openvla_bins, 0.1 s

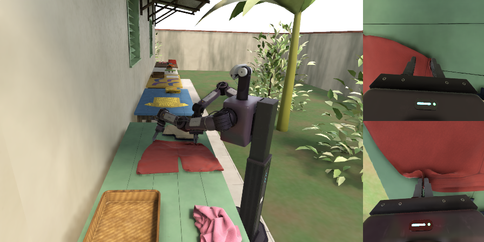R 114 167 1845, -3 94 35, -100 -1 -7, 4. L -222 141 1821, -44 89 10, -7 -15 99, 40. Base. Camera 1625, 3 -94 -35

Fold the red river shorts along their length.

128 128 128 128 128 128 0 130 123 126 128 128 128 97 128 128 128
